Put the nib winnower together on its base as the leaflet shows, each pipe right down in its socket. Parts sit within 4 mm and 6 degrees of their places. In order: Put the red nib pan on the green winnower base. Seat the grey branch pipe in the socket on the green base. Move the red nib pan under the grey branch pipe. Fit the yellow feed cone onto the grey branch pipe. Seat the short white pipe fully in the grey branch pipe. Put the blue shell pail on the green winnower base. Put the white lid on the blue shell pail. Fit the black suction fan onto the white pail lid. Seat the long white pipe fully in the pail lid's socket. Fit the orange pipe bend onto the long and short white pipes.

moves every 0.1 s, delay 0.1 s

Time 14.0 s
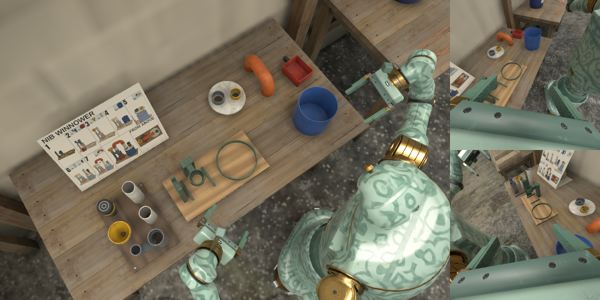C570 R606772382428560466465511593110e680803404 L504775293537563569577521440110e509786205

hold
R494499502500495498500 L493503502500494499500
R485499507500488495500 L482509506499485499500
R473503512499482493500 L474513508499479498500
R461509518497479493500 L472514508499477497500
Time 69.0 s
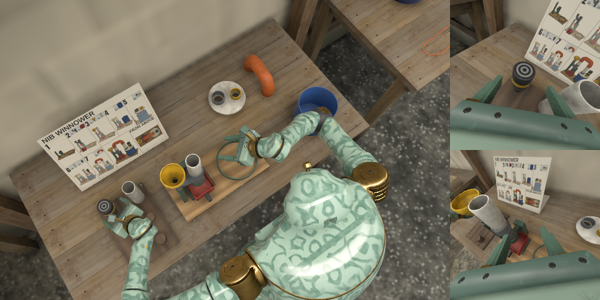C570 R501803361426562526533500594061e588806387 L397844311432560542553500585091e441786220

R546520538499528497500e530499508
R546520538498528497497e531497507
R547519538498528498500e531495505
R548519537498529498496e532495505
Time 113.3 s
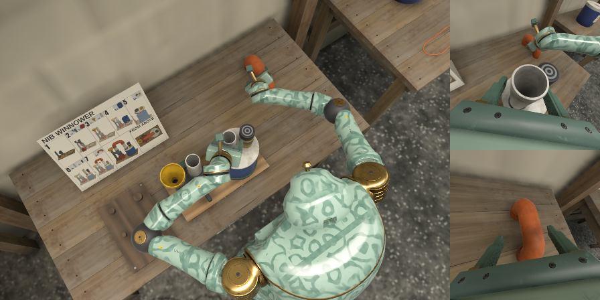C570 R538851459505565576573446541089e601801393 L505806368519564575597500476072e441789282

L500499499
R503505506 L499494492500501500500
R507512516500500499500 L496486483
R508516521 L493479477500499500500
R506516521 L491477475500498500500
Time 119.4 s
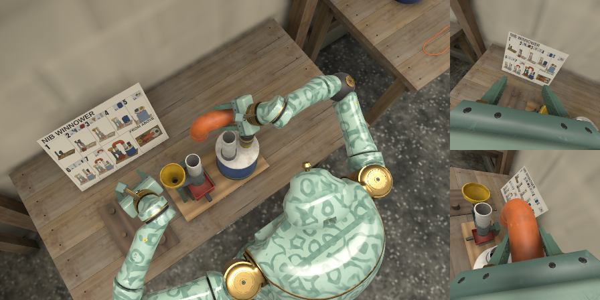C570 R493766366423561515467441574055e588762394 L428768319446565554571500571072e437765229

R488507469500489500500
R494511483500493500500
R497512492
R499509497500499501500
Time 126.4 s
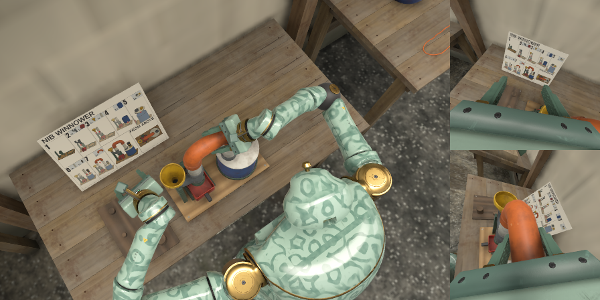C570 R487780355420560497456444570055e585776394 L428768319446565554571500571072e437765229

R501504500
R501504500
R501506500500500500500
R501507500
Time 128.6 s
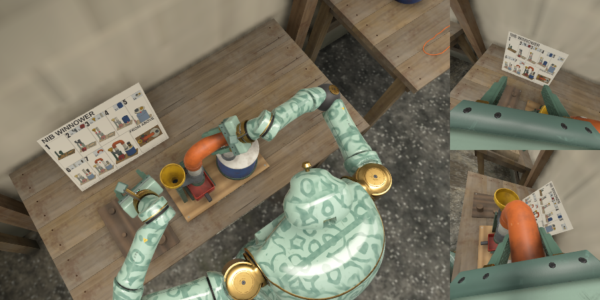C570 R487782355420560497455443569055e585777394 L428768319446565554571500571072e437765229

R501499500
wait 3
R501499500500500500522
R500500500
hold
hold
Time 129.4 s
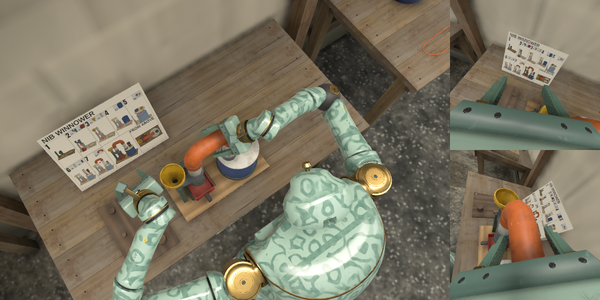C570 R487781355420560497455443569077e585777394 L428768319446565554571500571072e437765229

R501499499
R508494500500500499500
R519486501
R526479499
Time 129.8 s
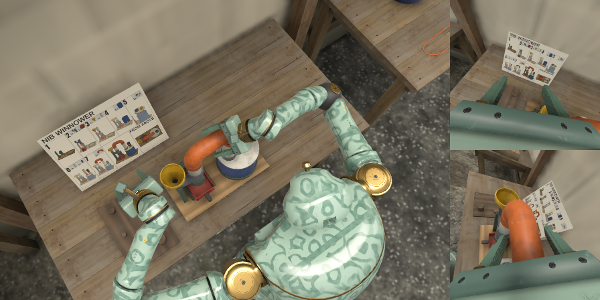C570 R489780355421561497454444569077e586776395 L428768319446565554571500571072e437765229

R528475497
R526468491
R523460484
R521456478
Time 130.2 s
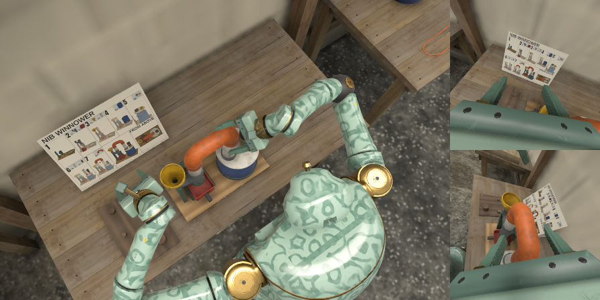C570 R502765352420560497455444569077e594762396 L428768319446565554571500571072e437765229

R519455477
R515463481
R510475487
R505487493
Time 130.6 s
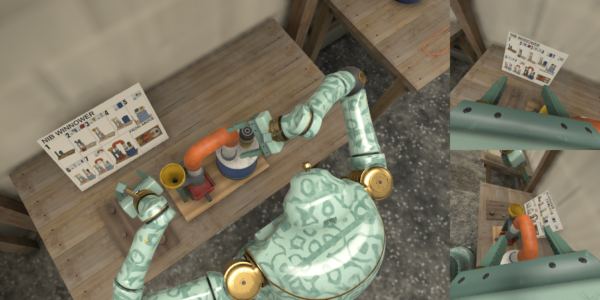C570 R508749344420561497455444569077e596747393 L428768319446564554571500571072e437765229

R502495497
R501498499
hold
hold
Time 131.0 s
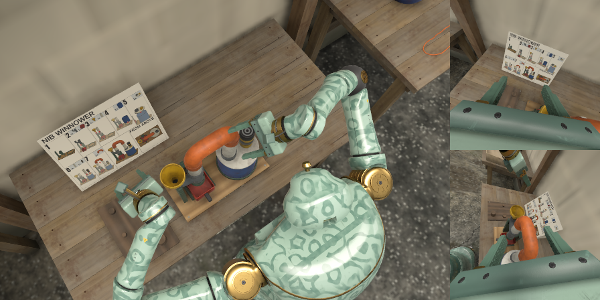C570 R509748343421561497455444569077e596746392 L428768319446565554571500571072e437765229

R500500500
hold
hold
hold
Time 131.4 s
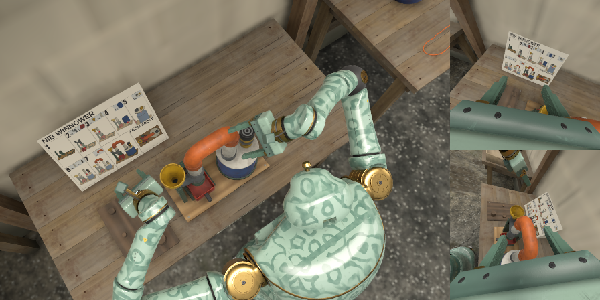C570 R509748343420561497455444569077e596746392 L428768319446565554571500571072e437765229

hold
hold
hold
hold
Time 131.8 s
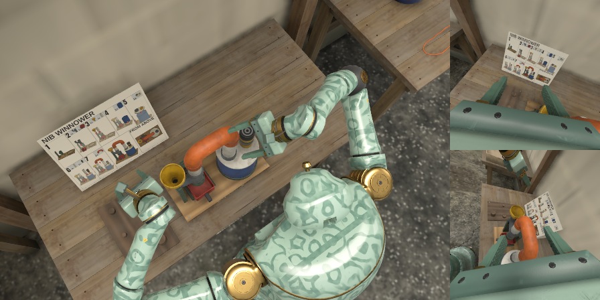C570 R509748343420561497455444569077e596746392 L428768319446565554571500571072e437765229

done
